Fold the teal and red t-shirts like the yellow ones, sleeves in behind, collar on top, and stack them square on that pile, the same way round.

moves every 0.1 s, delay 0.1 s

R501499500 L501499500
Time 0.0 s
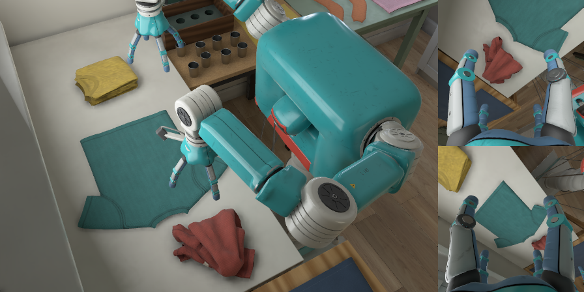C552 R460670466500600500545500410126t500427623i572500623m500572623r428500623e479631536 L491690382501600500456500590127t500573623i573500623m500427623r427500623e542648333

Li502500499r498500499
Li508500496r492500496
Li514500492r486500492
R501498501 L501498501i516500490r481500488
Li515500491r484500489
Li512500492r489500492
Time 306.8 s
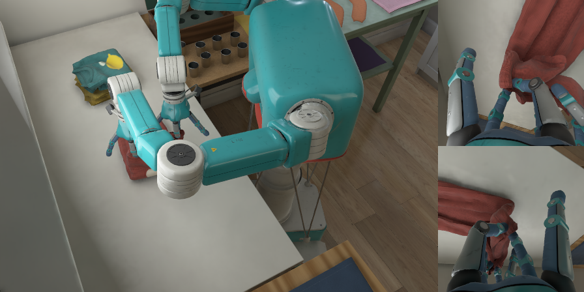C552 R473720434501598482502482402001t500485621i582500619m500499622r424500622e472657517 L444722421500598482498518598000t500510622i576500622m500497625r424500622e481666368

Re500500500 Le499509499
Re500500501 Le499515499
Le499514499
R499499504499499500500 L499499504499499500500
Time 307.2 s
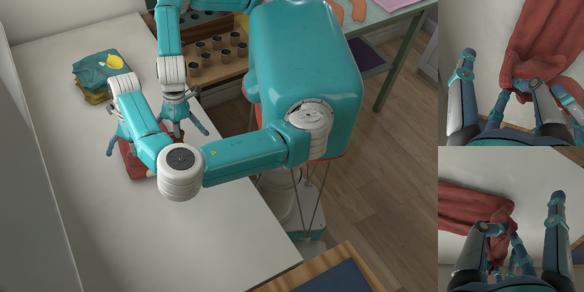C552 R473720434501598482502482402001t500485621i582500619m500499622r424500622e472657517 L444722421500598482498518598000t500510622i576500622m500497625r424500622e480670368

R497499509 L497499508
R494499513498499500500 L495498511498499500500
R493500514497499500500 L495500512498499500500
R493502515497498500500 L494501514498498500500
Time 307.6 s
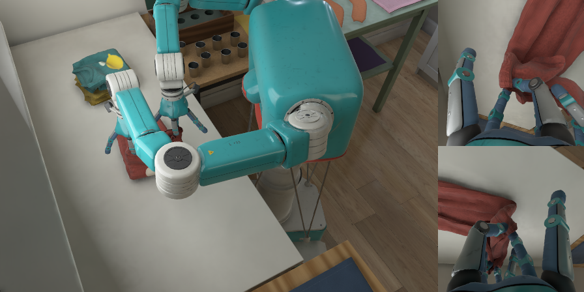C552 R471720438501598480504480402001t500485621i583500619m500499622r424500622e470658523 L443722425501598480496520598000t500510622i576500622m500497625r424500622e478671373

R493503516498498500500 L493501515498498501500
R492503518497498500500 L492501516497498501500
R491503519497498501500 L492502516497498500500
R491505520497498500500 L492503517497498500500
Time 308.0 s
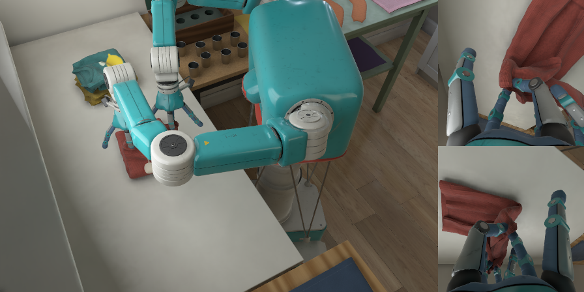C552 R467722446502597475507475403001t500485621i583500619m500499622r424500622e469661533 L439724431501597477493523597000t500510622i576500622m500497625r424500622e475671383

R491507520497498499500e498506525 L491504518497498500500
R490509521496498500500 L491506519497498500500
R490510522496498500500 L491509519496498500500
R490512522497498499500 L491511518496498499500
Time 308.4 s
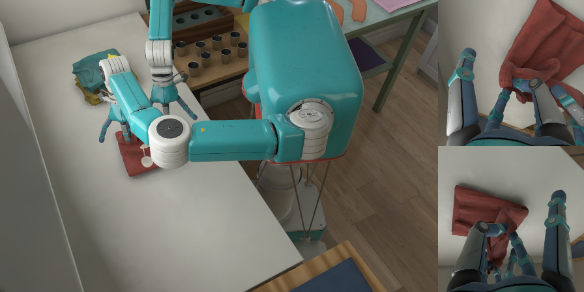C552 R463725455503595470510470405001t500485621i583500619m500500622r424500622e468665544 L435727439503596472490528595000t500510622i576500622m500497625r424500622e474673396

R490513520497498499500 L491511517496498499500
R491513518497498499500 L492512515497498500500
R493513516497498500500 L493511514497499500500
R494512513497498500500 L494511512497499500500
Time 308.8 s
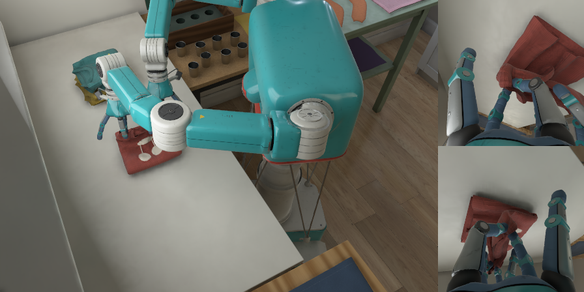C552 R459732463505594465512465407001t500485621i583500619m500500622r424500622e469671554 L431732447505594467488534593000t500510622i576500622m500497625r424500622e474676410

R495511512497499500500 L495510510
R495511511497499500500 L496510509499499500500
R496511510498499500500 L497509508498498500500
R497509508498499500500 L497508507
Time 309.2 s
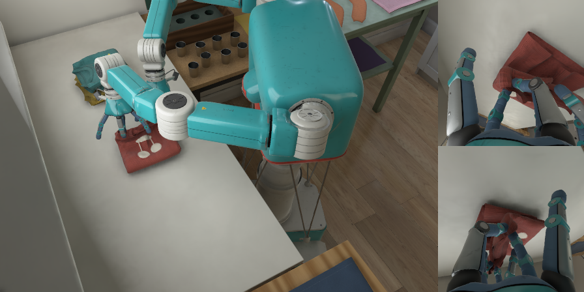C552 R456737468506592461514461409001t500485620i583500619m500500622r424500622e470675560 L429737451506593464486537592000t500510622i576500622m500497625r424500622e477679420

R497508506 L497507506499499501500
R498507505499499500500 L498507505499499501500
R499507504499499500500 L499506503498499500500
R500503502499499500500
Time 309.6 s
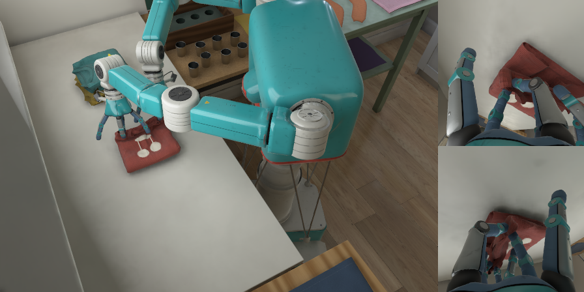C552 R455741471507591459515459410001t500486620i583500619m500500622r424500622e471678562 L428741454506592462484538591000t500510622i576500622m500497625r424500622e480682428

R501500501
L501499500
hold
R501498500 L501499500
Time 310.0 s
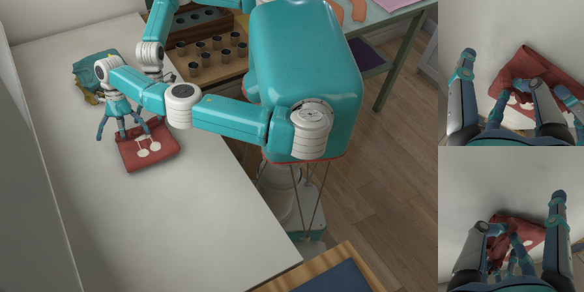C552 R455742471507591459516458410001t500486620i583500619m500500622r424500622e471679562 L428742454506592461484539591000t500510622i576500622m500497625r424500622e480682429

R501498498 L501498498 B500500498
R501498497 L501498496500499500500 B500500494
R501499496500499500500 L502498495 B500500489
R501499495500498500500e498498494 L503498494500499500500e496503488 B500500485
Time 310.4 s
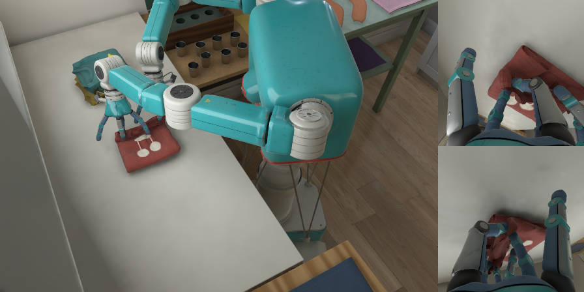C552 R455742471506591459515458410001t500486620i583500619m500500622r424500622e472679562 L428742454506592461485539591000t500510622i576500622m500497625r424500622e478682427

R501498494500498500500 L503498492500498500500 B501499483
R501498492500498500500 L502499489500497500500 B501498481
R501499491500497500500 L502499487500497500500 B500497480
R502499489500496500500 L504498485500497500500 B500497480
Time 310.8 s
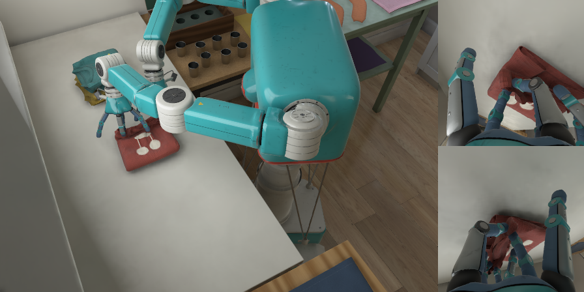C552 R454742473506591459513458410001t500486620i583500619m500500622r424500622e476679563 L427742457506592461487539591000t500510622i576500622m500497625r424500622e473683424

R501498488500496500500 L504498485500496500500 B501496480
R500499488500497500500 L503499485500496500500 B500495482
R500499489500497500500 L503499486500496500500 B500494485
R502498489500497500500 L504498486500497500500 B501493486
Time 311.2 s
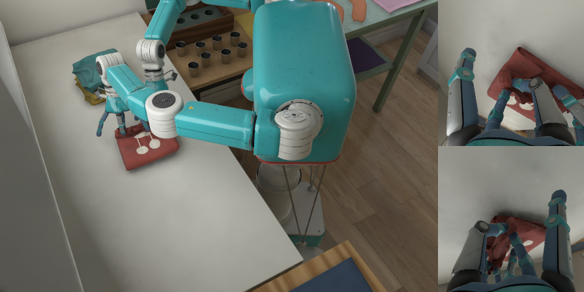C552 R455742473506591459513458410001t500486620i583500619m500500622r424500622e480680562 L427742457506592461487539591000t500510622i576500622m500497625r424500622e468683420

R501498493500497500500 L503498490500498500500 B501492490
R501499494 L502499491500498500500 B501492495
R501498494500498501500 L502498492500498500500
R501498495 L502498494500498500500
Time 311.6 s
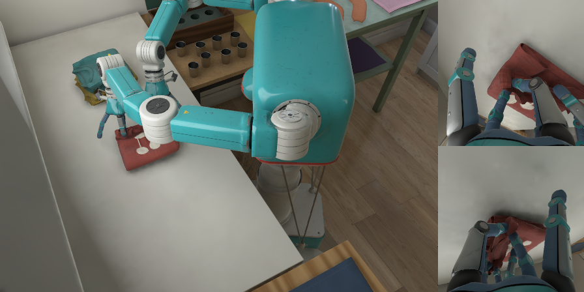C552 R455742472507591459514459410001t500486620i583500619m500500622r424500622e481680560 L428742455506592461486539591000t500510622i576500622m500497625r424500622e466683416

R500499497500499500500 L501499495
R500499498 L501499497500499500500
R501499499
hold
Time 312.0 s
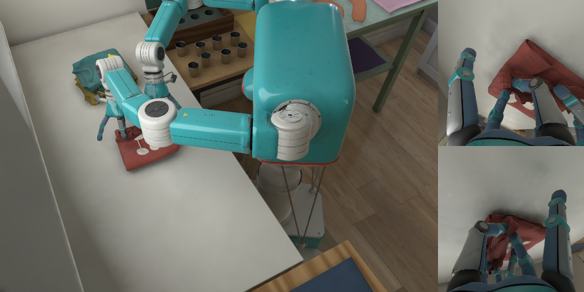C552 R455742471507591459515459410001t500486620i583500619m500500622r424500622e480681559 L428742454507592461484539591000t500510622i576500622m500497625r424500622e465683415

hold
B500500500
hold
Rt500517489m500471473 Lt500479486m500534469
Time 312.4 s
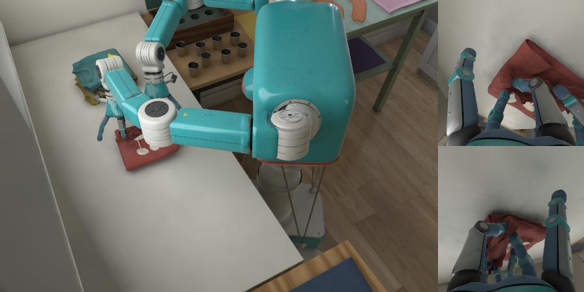C552 R455742471507591459515459410001t500486620i583500619m500500622r424500622e481680559 L429742454507592461484539591000t500510622i576500622m500497625r424500622e466683415

R500499500501500500500t500510494i504500497m500484485r494500497 L500499500501500500500t500488492i506500497m500521482r494500497
R500500501502500500500t500497500i510500493m500509497r488500494 L499500500502500500500t500505499i514500492m500495496r486500492
R501499501502500501500t500489503i509500493m500525501r485500491 L500499501502500501500t500515501i515500491m500479498r484500490
R500499501502500501500t500486503m500528501r488500492 L500499501502500501500t500518503m500476499r489500493
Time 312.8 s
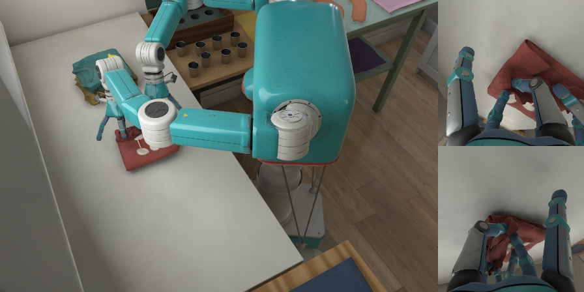C552 R455742471507592461515460409004t500485620i586500617m500503620r417500618e480680558 L428742454507593463484537591003t500511620i583500618m500495622r417500618e465683414

R499500502503500501500t500489503 L499500502502500501500t500516503i510500493m500477501r490500493
R499500503503500501500t500496501i504500497m500511501r495500496 L499500503503501501500t500506501i507500494m500489501
R500500503503500501500 L499500504503501501500t500501500r495500496
R500500504504500500500 L499500504504500500500
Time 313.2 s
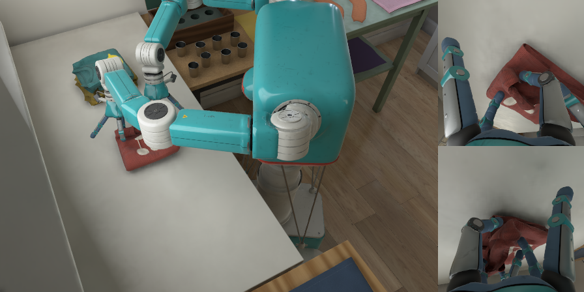C552 R454743472506593465516464408041t500473623i589500614m500527623r410500614e480679557 L427743455505594467484534593042t500528623i594500610m500473623r405500610e465683413

R499501505505500501500i503500497r497500497 L498501505505500501500t500499500
R498501506507500502500i503500497m500499500r497500497 L497501506506500502500t500499500i502500498m500501500
R498500507508500501500i503500497r497500497 L497501508508500502500
R497500508508500501500i505500496r498500498 L496501509508500501500i502500498
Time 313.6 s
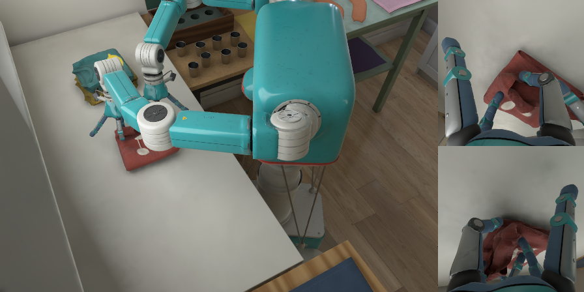C552 R454744475504596473516473405040t500473623i591500613m500527623r408500612e479677555 L426744458504597475484526595041t500527623i593500612m500473623r404500608e465684411

R496501509509500502500 L495501511508500501500i502500498
R495500510509500502500 L495500512508500502500
R496500511509500502500r498500498 L495500512509500502500i504500496
R496500512509500502500 L494500513509500502500
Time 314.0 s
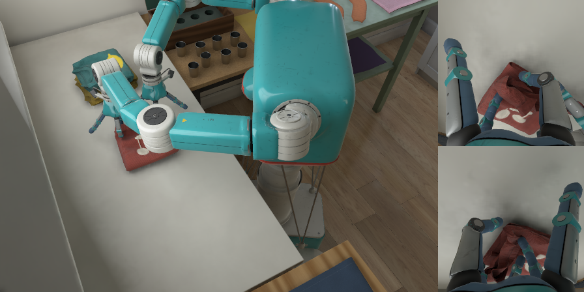C552 R451745480502599486517486402040t500473623i595500609m500526623r409500613e479674552 L424745463502599487484513598040t500527623i592500613m500473623r404500608e465685411

R494499513509500502500 L494500514508500502500
R494499514509500502500 L494499514508500502500
R495499512508500502500 L494499513508500502500
R496499509508500501500 L495499510508500501500
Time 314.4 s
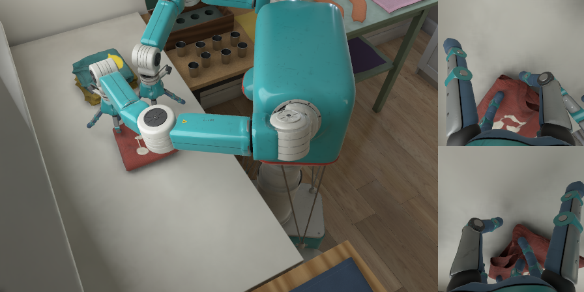C552 R449745486500600500517500401040t500473623i596500609m500526623r410500614e478672550 L421745470500600500483500599040t500527623i592500612m500473623r404500608e465686413

R498498506506501501500 L497498507506501501500
R500495504504501501500 L498495504504501501500
R501490503503501501500 L499490503503501501500
R502486502e501489500 L499485503
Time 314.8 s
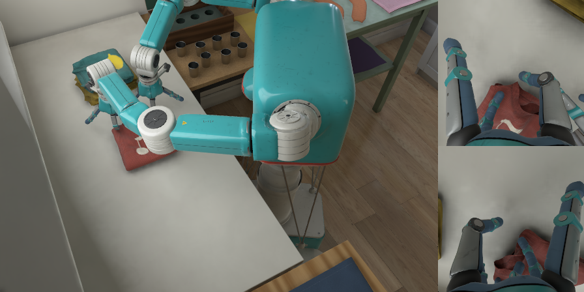C552 R448744489499600508516508402040t500473623i596500609m500526623r410500614e478670548 L419744473499600508484492598040t500527623i592500612m500473623r404500608e465686412

R502483501e501487500 L498482502
R502481502500501500500 L499481501500501500500
R502480501 L500480500
R502480501501501500500 L500480500501501500500
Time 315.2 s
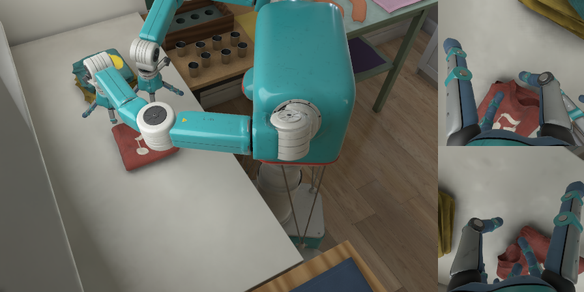C552 R448737490498600509514509401040t500473623i596500609m500526623r410500614e479664549 L418737474499600509486491599040t500527623i592500612m500473623r404500608e465682412

R502481501 L500481500
R502484500 L500483500500501501500
R502490500 L500490500
L501496499500500500500
